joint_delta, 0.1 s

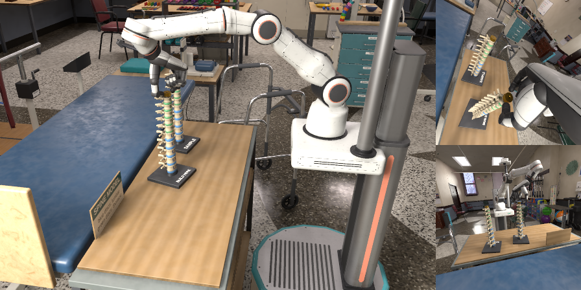R joints -19 43 52 -83 146 76, 659 104 370, 0 1 -100, -49 -87 -1, 22, tips 24 37 155, 24 96 156, 9 63 98, -14 59 86, -31 56 78. Torso joints 574. Base. Camera 254 1429 903, 14 -87 -48, -99 -16 0

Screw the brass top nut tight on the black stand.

R496485526523455510499t500500500i500500500m500499507r499501505l501499505 B500500500
